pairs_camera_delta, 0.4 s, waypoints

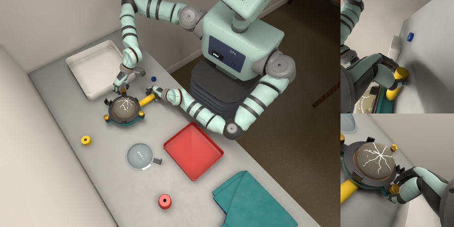R -240 -119 1080, 1 48 88, -81 52 -27, 32, tips 13 17 104, 18 62 105, 3 62 105. L -102 -89 1141, -53 42 73, 57 82 -5, 25, tips 12 -19 104, 18 -57 105, 3 -58 105. Base. Camera 979, 1 -48 -88

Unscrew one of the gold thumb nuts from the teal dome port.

R: position x=-1 y=+1 z=-1 rotation rx=-0.2 ry=+21.1 rz=+40.4 thumb thumb_x=+0 thumb_y=+0 thumb_z=+0 index index_x=+0 index_y=+0 index_z=+0 middle middle_x=+0 middle_y=+0 middle_z=+0 | L: position x=+0 y=-1 z=-1 rotation rx=+0.0 ry=+0.1 rz=+0.2 grip=-15 thumb thumb_x=+8 thumb_y=-52 thumb_z=-37 index index_x=-1 index_y=+38 index_z=-23 middle middle_x=+1 middle_y=+21 middle_z=-10 | base forward=+0 left=+0 turn_left=+0.0
